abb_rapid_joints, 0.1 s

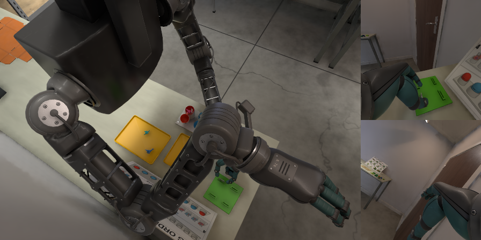R joints 48 13 -26 121 3 -98 30, 587 -119 521, 50 1 -87, 87 0 50, 96, tips 15 -12 123, 21 106 124, 4 106 125, -13 107 122. L joints 6 19 -48 103 7 -45 61, 427 -56 62, -3 -55 -83, -100 5 0, 20, tips 15 -22 124, 15 -71 125, 7 -44 74, -10 -40 66. Torso joints 468. Base. Camera 454 -290 995, -29 35 -89, 84 53 -7
T_ROB_R: MoveAbsJ [48.1,13.0,-26.4,120.6,3.2,-97.8,29.7], vmax, fine, tool0;
T_ROB_R: g_MoveTo 96.0;
T_ROB_R: Set_thumb [15.0,-12.1,123.1];
T_ROB_R: Set_index [21.1,105.7,124.2];
T_ROB_R: Set_middle [4.0,106.3,125.3];
T_ROB_R: Set_ring [-12.5,106.7,121.6];
T_ROB_L: MoveAbsJ [5.5,18.6,-47.6,102.7,6.6,-44.9,61.4], vmax, fine, tool0;
T_ROB_L: g_MoveTo 20.0;
T_ROB_L: Set_thumb [14.6,-22.2,123.9];
T_ROB_L: Set_index [15.3,-70.9,125.3];
T_ROB_L: Set_middle [6.6,-43.6,74.2];
T_ROB_L: Set_ring [-9.9,-40.2,65.8];
Set_torso [467.7];
Set_base [0.0,0.0,0.0];

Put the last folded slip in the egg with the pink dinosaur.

T_ROB_R: Set_thumb [14.9,-12.0,123.1];
T_ROB_L: MoveAbsJ [5.4,18.4,-47.7,102.1,6.4,-44.2,61.3], vmax, fine, tool0;
T_ROB_L: Set_thumb [14.7,-22.2,123.9];
T_ROB_L: Set_index [15.2,-71.0,125.2];
T_ROB_L: Set_middle [6.6,-43.6,74.3];
T_ROB_L: Set_ring [-9.9,-40.3,65.2];
Set_base [-0.1,0.0,0.0];
